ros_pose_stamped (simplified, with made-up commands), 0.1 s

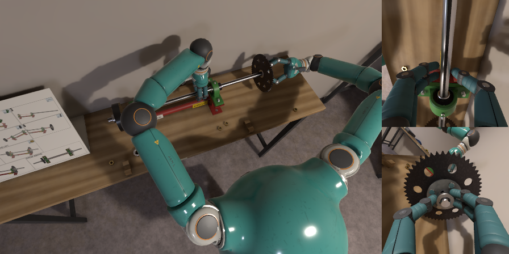R 544 -274 108, 13 99 -1, 64 -8 76, 24, tips 0 -23 145, 12 16 145, -12 20 146. L 550 54 110, 0 0 -100, 100 0 0, 23, tips 0 20 145, 12 -20 146, -12 -20 146. Base. Camera 100 266 841, 39 -16 -91, -35 -94 1
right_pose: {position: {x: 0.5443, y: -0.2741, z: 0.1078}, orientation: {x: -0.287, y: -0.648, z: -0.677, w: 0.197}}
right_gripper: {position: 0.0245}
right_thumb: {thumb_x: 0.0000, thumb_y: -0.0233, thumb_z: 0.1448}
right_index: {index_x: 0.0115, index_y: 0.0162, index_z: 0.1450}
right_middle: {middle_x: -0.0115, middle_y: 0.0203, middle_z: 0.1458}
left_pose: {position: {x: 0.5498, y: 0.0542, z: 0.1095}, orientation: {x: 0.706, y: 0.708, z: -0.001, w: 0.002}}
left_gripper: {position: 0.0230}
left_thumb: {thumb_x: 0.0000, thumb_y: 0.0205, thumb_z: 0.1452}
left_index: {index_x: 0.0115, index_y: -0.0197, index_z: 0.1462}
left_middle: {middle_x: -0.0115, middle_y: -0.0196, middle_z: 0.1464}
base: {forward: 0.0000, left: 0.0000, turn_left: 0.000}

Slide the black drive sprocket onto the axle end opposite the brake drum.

right_pose: {position: {x: 0.5433, y: -0.2573, z: 0.1107}, orientation: {x: -0.329, y: -0.668, z: -0.649, w: 0.156}}
right_gripper: {position: 0.0103}
right_thumb: {thumb_x: 0.0000, thumb_y: -0.0093, thumb_z: 0.1408}
right_index: {index_x: 0.0115, index_y: 0.0102, index_z: 0.1430}
right_middle: {middle_x: -0.0115, middle_y: 0.0063, middle_z: 0.1398}
left_pose: {position: {x: 0.5496, y: 0.0547, z: 0.1102}, orientation: {x: 0.706, y: 0.708, z: -0.001, w: 0.003}}
left_gripper: {position: 0.0166}
left_thumb: {thumb_x: 0.0000, thumb_y: 0.0165, thumb_z: 0.1452}
left_index: {index_x: 0.0115, index_y: -0.0157, index_z: 0.1462}
left_middle: {middle_x: -0.0115, middle_y: -0.0156, middle_z: 0.1464}
base: {forward: 0.0001, left: 0.0001, turn_left: 0.000}
